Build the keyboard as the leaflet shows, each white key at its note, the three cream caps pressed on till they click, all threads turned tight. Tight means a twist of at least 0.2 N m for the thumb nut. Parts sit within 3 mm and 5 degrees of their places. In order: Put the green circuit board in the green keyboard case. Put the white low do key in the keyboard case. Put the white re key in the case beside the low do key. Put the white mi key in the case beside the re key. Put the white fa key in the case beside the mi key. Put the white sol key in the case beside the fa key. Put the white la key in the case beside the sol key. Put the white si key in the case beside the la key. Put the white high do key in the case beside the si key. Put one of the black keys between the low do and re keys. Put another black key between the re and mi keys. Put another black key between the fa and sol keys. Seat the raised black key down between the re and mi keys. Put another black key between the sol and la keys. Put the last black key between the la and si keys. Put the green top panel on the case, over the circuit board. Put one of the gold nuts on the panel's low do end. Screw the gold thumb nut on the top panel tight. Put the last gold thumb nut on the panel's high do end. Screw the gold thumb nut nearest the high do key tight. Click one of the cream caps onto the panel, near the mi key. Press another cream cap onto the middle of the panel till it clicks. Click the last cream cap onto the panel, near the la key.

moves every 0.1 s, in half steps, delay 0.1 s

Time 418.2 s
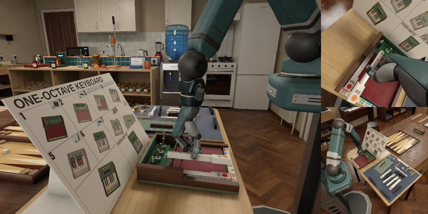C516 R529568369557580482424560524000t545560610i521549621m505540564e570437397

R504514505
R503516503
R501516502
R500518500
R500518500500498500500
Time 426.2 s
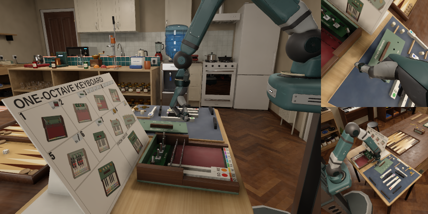C516 R531568443557580482423560523000t574541610i521549621m505540564e569434437

R509500618
R509500616500498500500
R507498619
R509498616
R509500616
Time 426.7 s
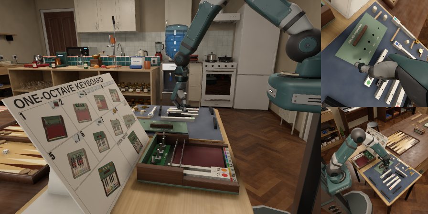C516 R533568473558580483423560523000t574541610i521549621m505540564e572438453

R509500616
R507502612
R506506592
R505512569
R502514537
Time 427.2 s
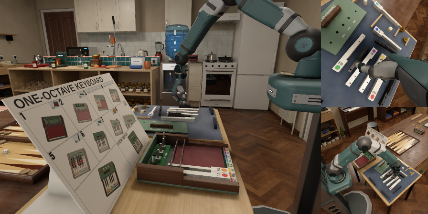C516 R535568502558580483424560523000t574541610i521549621m505540564e574445467

R500512515
hold
R500502500
hold
hold
Rt493517496i500501502
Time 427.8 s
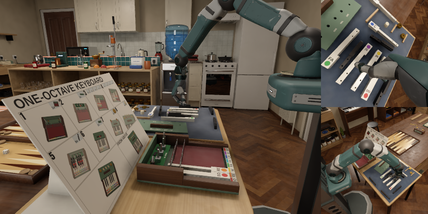C516 R535570507558580483423560523000t574541610i521549621m505540564e574448470

hold
Rt494515496i500500501
Rt496509496
Rt496506497
hold
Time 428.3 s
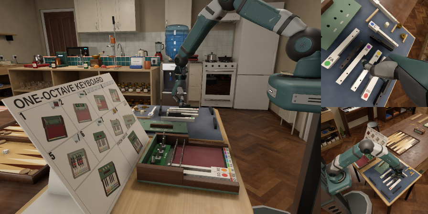C516 R535570507558580483423560523000t567560604i521550623m505540564e574448470

Rt498502498
Rt500500499
Rt500500499
Rt499501499
hold
Rt498502499
R500502500t501498501
R500508500
R500518500t501498501
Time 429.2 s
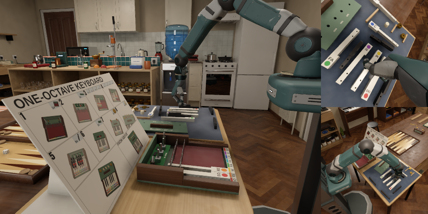C516 R535571507558580483423560523000t563563602i521550623m505540564e574448470

R500532500t500499501
R500540500t500499500
R499536498
R499526498
R499514498
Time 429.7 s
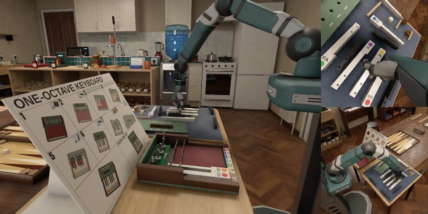C516 R535579507558580483423560523000t564561602i521550623m505540564e572453472

R499506498t500501500
Rt500501500
Rt501499501
Rt501498501
Rm500501501
Rt496500502
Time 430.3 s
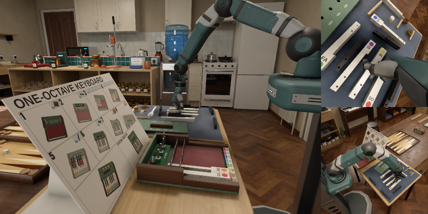C516 R535580507557580483423560523000t565560603i521549623m505540564e571454473

hold
Rt495501502
Rt496501502
Rt496501502
Rt496500502m500500502
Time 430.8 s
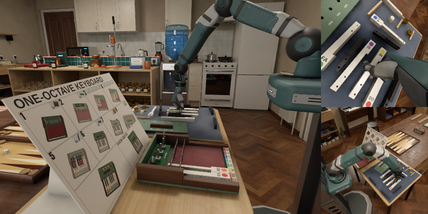C516 R535580507557580483423560523000t559561606i521549623m506540564e571454473

Rt496499502
Rt496499502
Rt496500502m500500501
Rt496500502
Rt496498502
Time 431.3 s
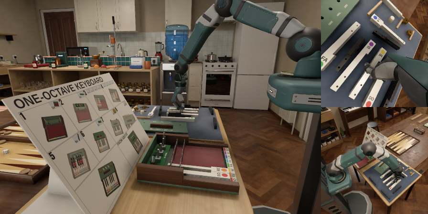C516 R535580507557580483423560523000t553560609i521549623m506540565e571454473

Rt496497503i500501500
Ri500502500
Rt496497502
Rt496497502
Ri500501501
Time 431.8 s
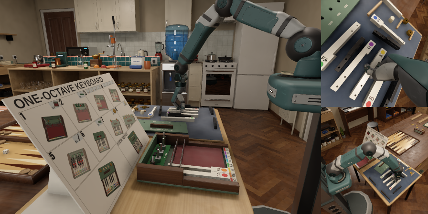C516 R535580506557580483423560523000t551558611i520550622m506540565e571454473

hold
hold
R500498500
R500492500
R500478500
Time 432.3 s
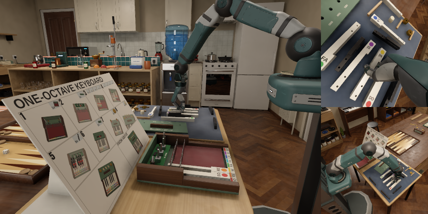C516 R535580506557580483423560523000t550557611i520550623m506540565e571454473

R501464498500498500500
R503454489500494500500
R504452476500486500500
R504462449500466500500
R506476421499446498500
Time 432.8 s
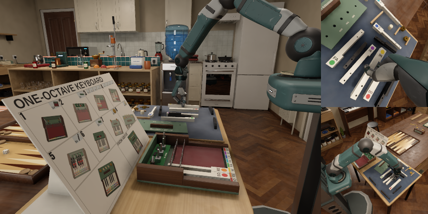C516 R536570503558580488421559517000t550557611i520550623m506540565e574447469

R509486400499432498500
R510492391499426498500
R509494387500422500500
R505494388500422500500
R503494389499422498500
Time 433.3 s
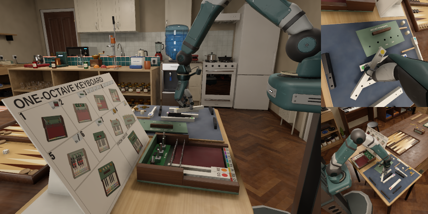C516 R538567478554580525427560467000t550557611i520550623m506540565e574436454

R501496387499422498500
R496496387499422498500
R494496387500424500500
R492496386500424500500
R491496384499422498500
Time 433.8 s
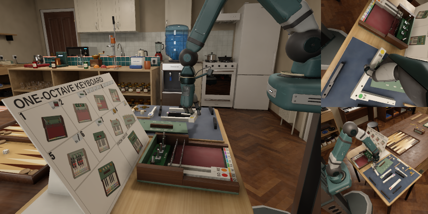C516 R536565450525580555466560428000t550557611i520550623m506540565e573430436

R486494381499422498500
R486496379500422500500
R483496378500422500500
R483496376500422500500
R482496372500422500500
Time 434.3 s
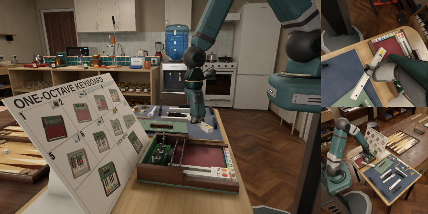C516 R531564419484580558521560423000t550557611i520550623m506540565e574428417

R483496370500422500500
R483494368500420500500
R483496368500422500500
R484500371500428500500
R485504384500436500500
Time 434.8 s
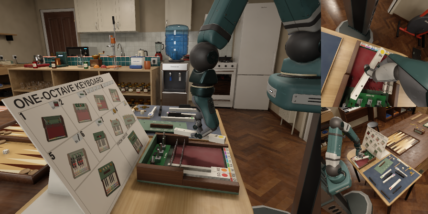C516 R525563384451580534566560455000t550557611i520550623m506540565e576431400

R490514415500454500500
R495524454498474501500
R497524482499488502500
R498516494
hold
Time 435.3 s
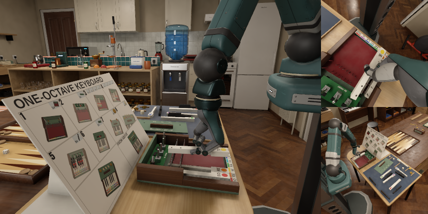C516 R523567368442580518576560476000t550557611i520550623m506540565e574436390

R500502500500500500500
hold
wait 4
R500504500500504500500
R502508499500508500500
R502512499
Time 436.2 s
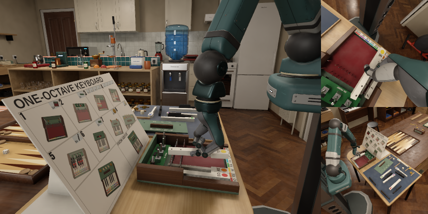C516 R523568368443580519576560475000t550557611i520550623m506540565e574437389

R502512499500504500500
R501514502
R501516502500500500500
R501516502500498500500
R500514500
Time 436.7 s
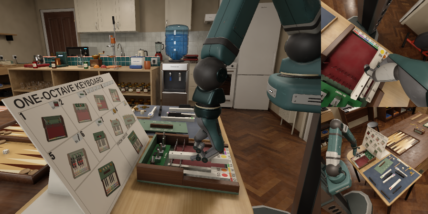C516 R524572368443580520575560473000t550557611i520550623m506540565e572439388

R500512500
R500512500500502500500
R500506500500504500500
R499502498500504500500
hold
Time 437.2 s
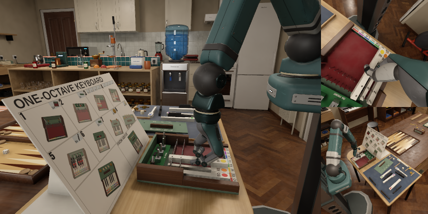C516 R524575368444580521575560472000t550557611i520550623m506540565e570441387

R500500500500502500500
hold
hold
Rt503493503
hold
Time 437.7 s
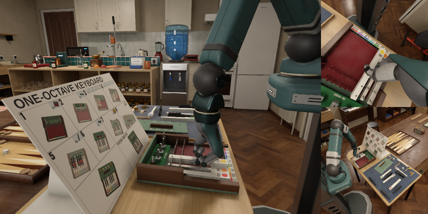C516 R523575368444580522574560471000t550557611i520550623m506540565e570441387

Rt504493502
Rt503493503
Rt502493503
Rt501495502
hold
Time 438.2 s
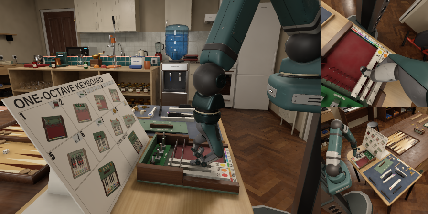C516 R523575368444580522574560471000t555545616i520550623m506540565e570441387

Rt501497501
hold
Rt501497501
Rt501497501
Rt501497501
Rt507498498
R499498498
R499494498t506499498
R499482498t506500497
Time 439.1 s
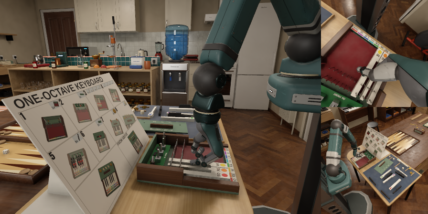C516 R523575368444580522574560471000t563539616i520550623m506540565e570441387

R500470500500504500500t506501497
R503466512500520500500t506501497
R507470525500538500500t505501497
R512482540500560500500t504501497
R514492550500574500500t503501498
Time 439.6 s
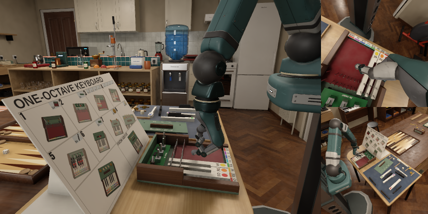C516 R525568371449580532568560458000t571540611i520550623m506540565e573437390

R517500553500582500500t502500498
R517500551500584500500t502500499
R518500547500584500500
R517500543500584500500
R516500541500584500500
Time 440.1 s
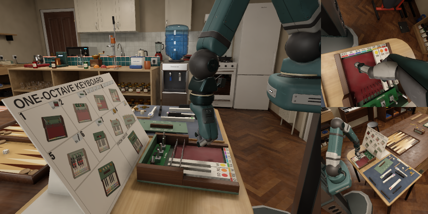C516 R530567385483580558521560423000t575540609i520550623m506540565e573434396

R514500540500586500500
R513500538500584500500
R510500535500584500500
R509500533500584500500
R507500531500584500500
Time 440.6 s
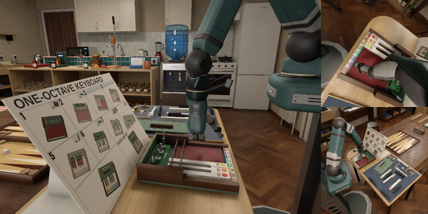C516 R535567395528580553462560430000t575540609i520550623m506540565e572433403

R503500530500584500500
R500500529500582500500
R496500528500582500500
R494500529500584500500
R490500530500584500500
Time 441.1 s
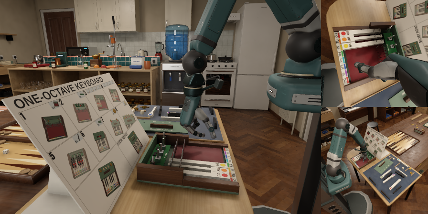C516 R537567401557580519424560475000t575540609i520550623m506540565e571432410

R488500531500584500500
R485500534500584500500
R483500536500584500500
R482500539500584500500
R480500539500584500500
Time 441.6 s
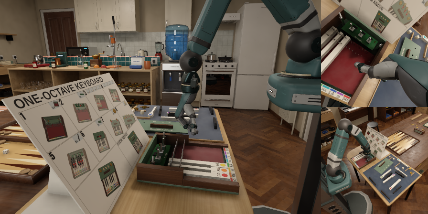C516 R533567408554580474428560534000t575540609i520550623m506540565e570431418

R479500542500584500500
R478500546500584500500
R478500548500582500500
R478500552500584500500
R478500554501584502500
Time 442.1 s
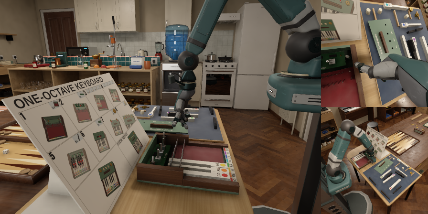C516 R526567419522580444471560574000t575540609i520550623m506540565e570431425

R479500558501584502500
R482500559500582500500
R482500561500582500500
R483500565500584500500
R488500566500584500500
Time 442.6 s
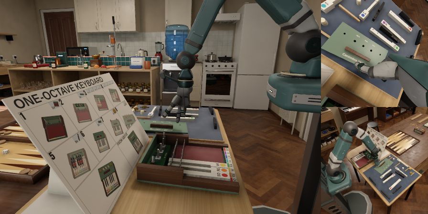C516 R519567434477580444530560574000t575540609i520550623m506540565e570432432

R490500567500584500500
R493500569500584500500
R497500570500584500500
R499500569500584500500
R501500568500584500500
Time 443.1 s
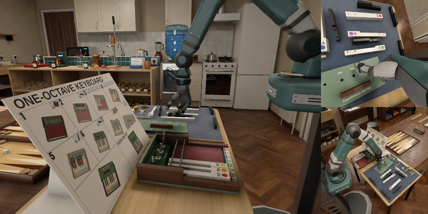C516 R516567453445580475573560533000t575540609i520550623m506540565e570433439

R504502565500582500500
R507508554500568500500
R505512540500552500500
R502514522500530500500
R501512510500512500500
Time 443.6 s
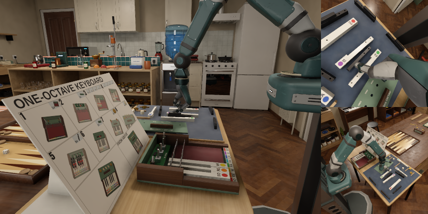C516 R517569469441580511579560486000t575540609i520550623m506540565e570436445

R501508502
hold
R500500500500500500500
hold
Rt491516498i500499500m500500499
Rt492519495
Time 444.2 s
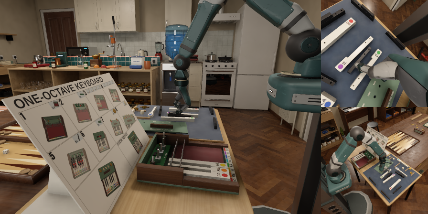C516 R517571470441580512578560483000t574541609i520550623m506540565e569437446

Rt493516495
Rt495510495i500500499m500500499
Rt495507496
Rt497504498
Rt499502499
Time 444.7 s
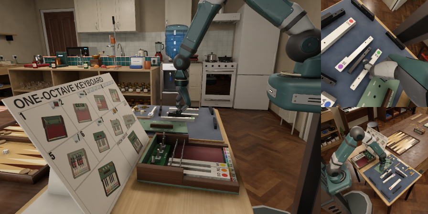C516 R517571469441580512578560483000t563563602i520549622m506540564e569437446

Rt499502498
Rt500501498
hold
Rt499501499
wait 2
R500508500t501498501
R500518500t501498501
R500530500
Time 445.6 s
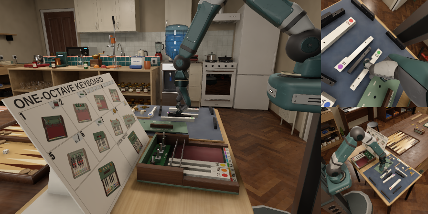C516 R517572469441580512578560483000t562565600i520550622m506540564e568437446

R500538500
R500536500
R501526502
R501514504
R501506504
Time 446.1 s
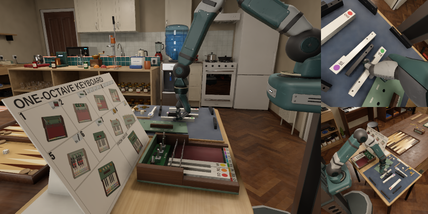C516 R517580470441580512578560484000t562564601i520550622m506540564e564443448

hold
hold
Rt495502501
Rt495501501
Rt496500502
Rt497498502
